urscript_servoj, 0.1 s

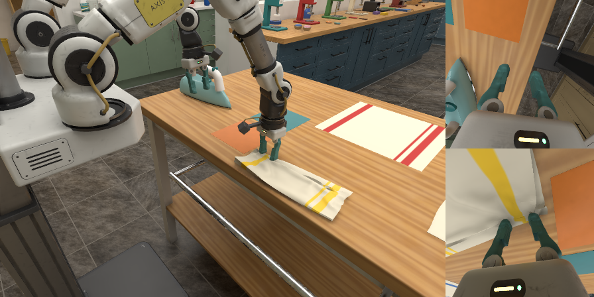R joints 14 53 -2 98 3 29 -12, 465 -296 896, 0 0 -100, 11 99 0, 29. L joints -4 30 29 110 -10 37 -55, 411 -44 1037, 3 -17 -98, -100 1 -3, 34. Torso joints 760. Camera -76 -713 1344, 55 63 -54, 75 -66 0
servoj([0.2525, 0.9207, -0.0334, 1.7061, 0.0452, 0.5144, -0.2049]) # right
rq_move(153) # right
servoj([-0.0706, 0.5282, 0.4990, 1.9214, -0.1716, 0.6431, -0.9556]) # left
rq_move(135) # left
set_torso([0.760])

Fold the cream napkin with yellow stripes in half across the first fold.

servoj([0.2400, 0.9292, -0.0349, 1.7030, 0.0463, 0.5113, -0.1943]) # right
rq_move(146) # right
servoj([-0.0704, 0.5287, 0.4990, 1.9199, -0.1715, 0.6444, -0.9560]) # left
